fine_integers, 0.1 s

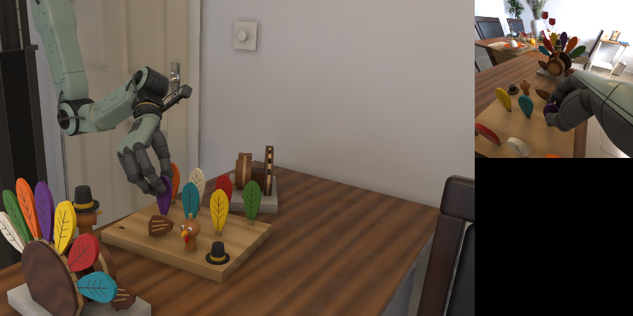R 558 -335 106, 47 -16 -87, -25 -97 4, 15, tips 19 38 148, 31 72 150, 8 71 150, -13 49 80. Camera 925 -1183 477, -22 92 -32, 97 24 4
55796,-33496,10628,29201,-3631,7623,1455,1927,3761,14824,3119,7182,14986,818,7070,14994,-1336,4859,7964

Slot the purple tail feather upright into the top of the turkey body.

55803,-33504,10419,29189,-3633,7652,776,1927,4061,14824,3119,6682,14986,818,6570,14994,-1335,4859,7975
